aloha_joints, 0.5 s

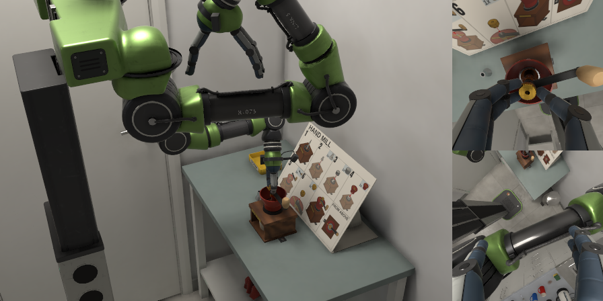R joints 14 81 134 -14 109 9, 245 -232 1625, 6 1 -100, 84 -54 4, 126, tips 0 -75 146, 12 74 147, -12 74 147. L joints -1 18 73 34 -102 72, 559 159 965, 4 6 -100, -38 -92 -7, 23, tips 0 22 145, 12 -18 147, -12 -16 146. Torso joints 829. Base. Camera -143 -1225 2103, 30 79 -54, 92 -38 -4
[-0.018, 0.313, 1.274, 0.601, -1.788, 1.264, 0.18, 0.000, 0.022, 0.145, 0.012, -0.018, 0.147, -0.012, -0.016, 0.146, 0.245, 1.409, 2.335, -0.243, 1.907, 0.155, 1.00, 0.000, -0.075, 0.146, 0.012, 0.074, 0.147, -0.012, 0.074, 0.147, 0.829, 0.000, 0.000, 0.000]

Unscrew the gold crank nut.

[-0.013, 0.296, 1.301, 0.629, -1.726, 1.395, 0.03, 0.000, 0.007, 0.139, 0.012, -0.005, 0.142, -0.012, -0.003, 0.141, 0.247, 1.411, 2.337, -0.241, 1.903, 0.155, 1.00, 0.000, -0.075, 0.146, 0.012, 0.074, 0.147, -0.012, 0.074, 0.147, 0.829, 0.000, 0.000, 0.000]
